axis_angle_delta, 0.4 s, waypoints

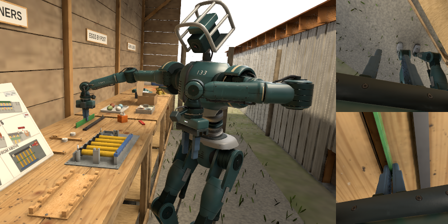R 341 -708 27, 0 0 -100, -70 71 0, 5. L 393 280 132, 0 0 -100, -13 -99 0, 40. Base. Camera 958 808 421, -64 -74 -20, -76 65 6

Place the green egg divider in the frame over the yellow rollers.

right position: 0.2 0.6 6.8; rotation: 0.00 -0.04 1.00 2.0; gripper: 0.0
left position: 0.0 0.0 0.0
base: 0.0 0.0 0.0
